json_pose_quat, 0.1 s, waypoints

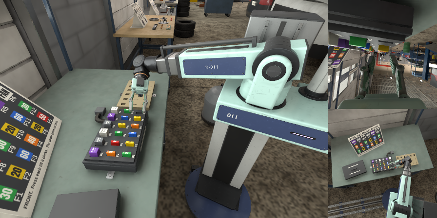R 199 -431 105, 81 35 -48, -47 87 -16, 40. Base. Camera 646 -88 537, -71 -35 -62, -44 90 0
{"arm": {"position": [0.199, -0.431, 0.105], "rotation": [0.508, -0.252, 0.822, 0.056], "gripper": 0.040}, "base": [0.000, 0.000, 0.000]}

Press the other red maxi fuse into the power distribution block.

{"arm": {"position": [0.181, -0.437, 0.121], "rotation": [0.409, -0.549, 0.726, -0.075], "gripper": 0.045}, "base": [0.001, 0.000, 0.000]}
